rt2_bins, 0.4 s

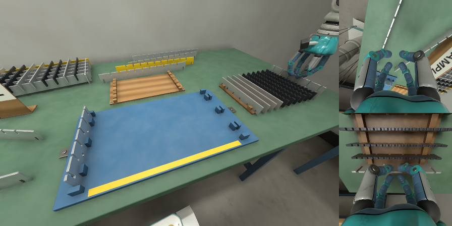R 371 -654 56, -1 4 -100, 66 -75 -3, 19, tips 0 -16 123, 16 0 123, 0 16 123, -16 0 123. L 382 371 165, 0 0 -100, 39 92 0, 27, tips 0 20 123, 20 0 123, 0 -20 123, -20 0 123. Base. Head -22 44. Camera 152 -31 270, 66 -27 -69, -38 -92 0

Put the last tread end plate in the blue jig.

0 128 128 124 128 128 128 245 128 134 128 122 128 128 128 122 128 134 128 128 128 128 128 128 128 128 201 128 128 128 128 128 128 128 128 128 128 128 128 128 128 128 128 128
